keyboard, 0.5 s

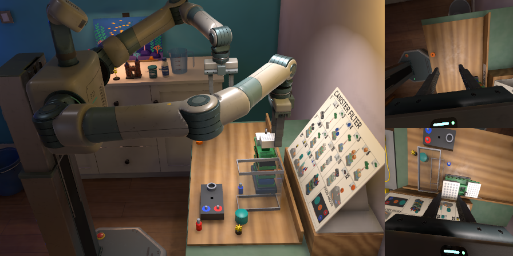R 249 687 1030, 0 100 0, 1 0 100, 46. L 81 670 1318, 0 100 0, 100 0 -1, 63. Base. Camera 1720, -3 52 85, 100 5 0

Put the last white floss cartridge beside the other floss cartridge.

R> f31 w5 x4
